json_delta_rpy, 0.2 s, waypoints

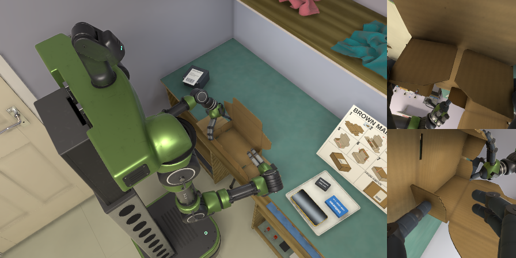R 491 -139 829, 23 92 -31, -35 38 86, 60, tips 0 -39 146, 12 38 146, -12 38 146. L 472 82 799, -16 -66 -74, 98 1 -22, 126, tips 0 91 135, 12 -83 140, -12 -84 140. Base. Camera -48 -636 2121, 25 52 -82, 82 -57 -11

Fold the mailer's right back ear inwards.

{"right": {"position": {"x": 1.8, "y": 37.0, "z": -2.9}, "rotation": {"roll": -3.4, "pitch": 6.8, "yaw": -2.4}, "thumb": {"thumb_x": 0.0, "thumb_y": 0.3, "thumb_z": 0.2}, "index": {"index_x": 0.0, "index_y": 0.6, "index_z": 0.0}, "middle": {"middle_x": 0.0, "middle_y": -0.6, "middle_z": 0.2}}, "left": {"position": {"x": 0.6, "y": -0.4, "z": -0.4}, "rotation": {"roll": 0.0, "pitch": -0.6, "yaw": 0.0}, "thumb": {"thumb_x": 0.0, "thumb_y": -8.3, "thumb_z": 5.7}, "index": {"index_x": 0.0, "index_y": 3.1, "index_z": 2.0}, "middle": {"middle_x": 0.0, "middle_y": 16.4, "middle_z": 6.7}}, "base": {"forward": 0.5, "left": 0.2, "turn_left": 0.0}}
